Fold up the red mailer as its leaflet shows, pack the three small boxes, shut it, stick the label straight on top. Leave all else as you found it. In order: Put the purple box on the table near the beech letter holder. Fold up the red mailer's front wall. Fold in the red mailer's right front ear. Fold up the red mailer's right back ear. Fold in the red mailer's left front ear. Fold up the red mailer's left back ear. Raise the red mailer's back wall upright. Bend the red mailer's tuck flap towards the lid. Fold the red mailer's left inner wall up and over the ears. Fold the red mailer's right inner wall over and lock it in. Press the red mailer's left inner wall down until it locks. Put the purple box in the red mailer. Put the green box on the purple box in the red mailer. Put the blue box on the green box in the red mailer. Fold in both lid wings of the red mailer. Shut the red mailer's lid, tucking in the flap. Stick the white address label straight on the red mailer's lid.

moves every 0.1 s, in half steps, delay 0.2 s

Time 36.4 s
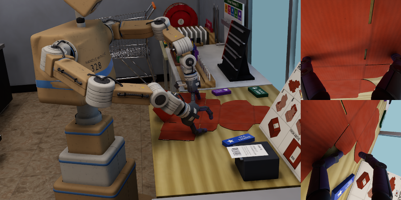C520 R548658608564560548548420537040t500471646i500528646e452600560 L545667675515599497523500597126t500601626i500398629e509577721

R498496521 Lt500507494i500504504
R498490521 Li500504503
R498480521t500502500 Li500503503
R496470523t500504500
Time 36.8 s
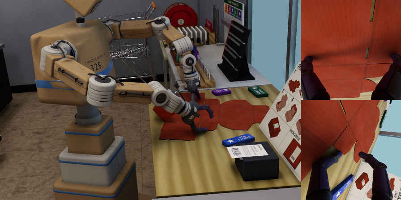C520 R549657609564561547548421538043t500469646i500528647e452599560 L545667676515599496523500597126t500601627i500399629e509577722

R498462521t500507499
R499458523t500508499
R500456527t500508499 Li500504503
R501462521 Lt500506493
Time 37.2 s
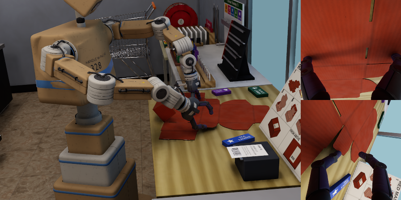C520 R548652611563561548548421538043t500468647i500528647e452596559 L545667676515599496523500597126t500601627i500398629e509577722

R500470506 Li500503503
R498488486
R494514473
R493540471t500498500
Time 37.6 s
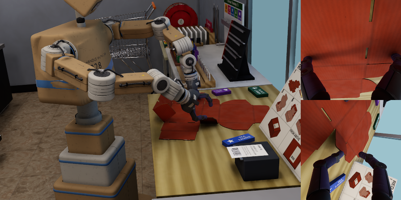C520 R549645613563560549547420537037t500474646i500528647e452594559 L545667676515599496523500597126t500601626i500398628e509577721

R492550477t500497500e494518500 Lt500507493
R495544488t500497500
R496530496
R499518501
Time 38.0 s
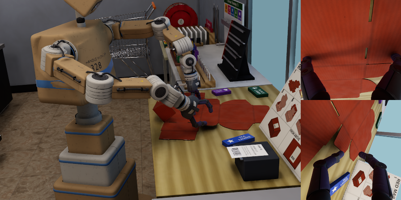C520 R548654608563560549548420537039t500473646i500528647e451598558 L545667676515599496523500597126t500601626i500397628e509578722

Li500504503
Lt500507493
R497496500
hold
